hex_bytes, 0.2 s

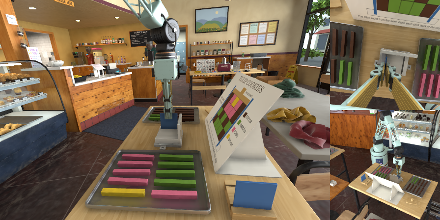R 3 262 685, 0 100 0, -15 0 -99, 2. Base. Camera 367, -2 33 94, 100 5 0

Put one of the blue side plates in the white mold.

7FD804814800800800FF4800800800
